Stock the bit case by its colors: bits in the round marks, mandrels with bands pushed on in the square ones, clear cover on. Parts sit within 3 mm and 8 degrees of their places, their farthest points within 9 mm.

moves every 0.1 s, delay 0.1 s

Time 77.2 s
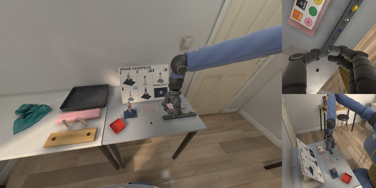C541 R553637351505599490558489419000t500488659i515510660m485507659e641505327

hold
hold
hold
hold
R498499500
R498500500
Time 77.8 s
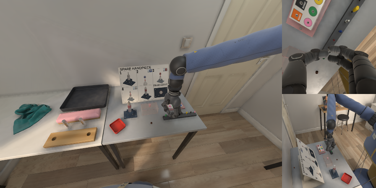C541 R553638351505599491559489420000t500488659i515510660m485507659e641506328

R498501499
R499503499
R499504499
R499504499
R499503499
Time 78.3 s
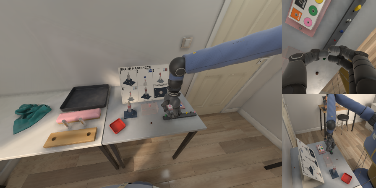C541 R553639351505599491559489420000t500488659i515510660m485507659e640507329

R499503499
R499504499
R499503499
hold
hold
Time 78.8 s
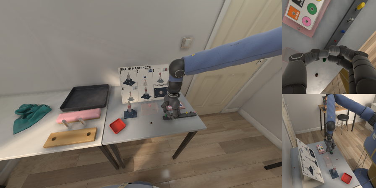C541 R553642351505599491559489420000t500488658i515509660m485507659e640509329

Rt500501500i500498499
Ri500499500
Rt500499500i500501500m500501500
Rt500498500i500502500m500503500
Rt500496500i500504500m500504500
Rt500495500i500505500m500505500
